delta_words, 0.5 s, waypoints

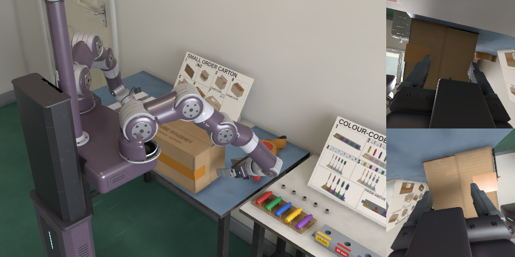R 136 1153 1522, -65 47 59, -68 -1 -74, 80. L -193 1152 1827, 64 46 -61, 69 1 73, 80. Base. Camera 2014, 0 54 84, 100 0 0

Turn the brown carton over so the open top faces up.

R left 16 up 40 near 1 tipnear 11 cw 4 tipleft 27 L up 40 near 15 tipnear 27 ccw 3 tipleft 9 B500500500
